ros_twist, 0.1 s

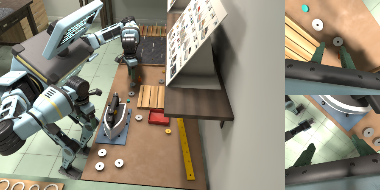R 405 -200 109, -1 0 -100, 95 -30 -1, 97. L 433 227 100, 5 -4 -100, -74 67 -7, 40. Base. Camera 936 -736 862, -31 70 -65, 92 40 -1

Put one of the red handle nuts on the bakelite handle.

right_twist: {linear: {x: 0.000, y: 0.000, z: 0.000}, angular: {x: 0.00, y: 0.00, z: 0.00}}
right_gripper: {position: 0.097}
left_twist: {linear: {x: 0.162, y: 0.171, z: -0.037}, angular: {x: -0.08, y: -0.29, z: -0.62}}
left_gripper: {position: 0.040}
cmd_vel: {linear: {x: 0.000, y: 0.000}, angular: {z: 0.00}}
